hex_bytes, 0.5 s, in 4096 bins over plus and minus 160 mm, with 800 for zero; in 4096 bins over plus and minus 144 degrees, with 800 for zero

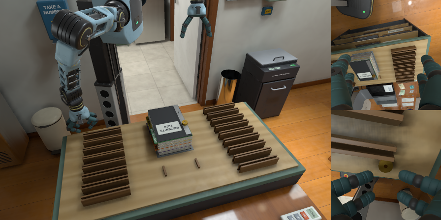R -394 728 721, 0 100 0, -91 0 -42, 34, tips 18 -25 109, 19 25 110, -19 25 109, -19 -25 109. L 140 396 1025, 1 97 -23, 100 0 7, 112, tips 19 66 131, 19 -66 131, -19 -66 131, -19 66 131. Base. Camera 768, -1 65 76, 100 2 0

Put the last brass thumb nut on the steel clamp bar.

80580580E800800800B2D800800800800800800800800800800800800800800800800800800000800800800800800800800800800800800800800800800
